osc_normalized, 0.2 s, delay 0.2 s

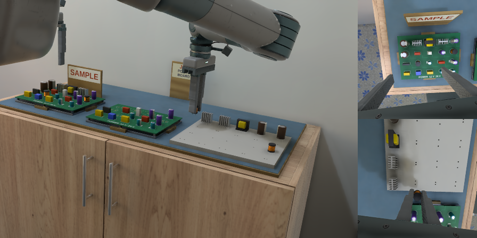R 620 -283 86, 0 0 -100, -98 21 0, 19. L 617 283 169, 0 0 -100, 0 -100 0, 128. Base. Camera -573 -622 446, 90 30 -31, 33 -94 8

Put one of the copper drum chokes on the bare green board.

[-0.063, 0.281, 0.004, -0.003, -0.002, 0.036, 0.76, 0.001, 0.002, -0.002, 0.000, 0.000, 0.000, -1.00, 0.000, 0.000, 0.000]
